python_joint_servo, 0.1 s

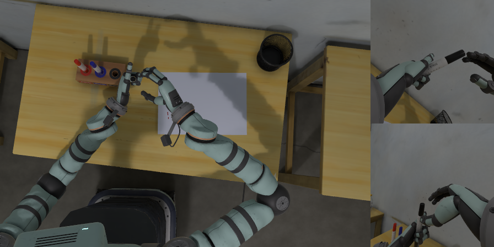R joints 52 68 -18 123 62 -36 80, 561 -128 314, 32 80 -50, 82 3 57, 40, tips 13 13 104, 20 66 105, 5 66 105. L joints 48 -2 -26 94 1 -24 120, 596 -135 235, 24 -94 22, -97 -26 -4, 0, tips 54 -81 66, 18 -35 50, 4 -38 47. Torso joints 147. Base. Camera 362 -246 1398, 9 1 -100, 3 -100 0
right.servo_j([0.902, 1.181, -0.314, 2.154, 1.088, -0.627, 1.393])
right.gripper.move(0.040)
right.move_thumb(0.013, 0.013, 0.104)
right.move_index(0.020, 0.066, 0.105)
right.move_middle(0.005, 0.066, 0.105)
left.servo_j([0.836, -0.031, -0.448, 1.644, 0.010, -0.420, 2.096])
left.gripper.move(0.000)
left.move_thumb(0.054, -0.081, 0.066)
left.move_index(0.018, -0.035, 0.050)
left.move_middle(0.004, -0.038, 0.047)
torso.move(0.147)
base.move(0.000, 0.000, 0.000)

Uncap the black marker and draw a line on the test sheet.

right.servo_j([0.746, 0.928, -0.176, 2.199, 0.887, -0.703, 1.683])
right.gripper.move(0.041)
left.servo_j([0.836, -0.032, -0.448, 1.645, 0.009, -0.421, 2.096])
left.move_thumb(0.055, -0.080, 0.067)
left.move_index(0.019, -0.038, 0.047)
left.move_middle(0.004, -0.042, 0.043)
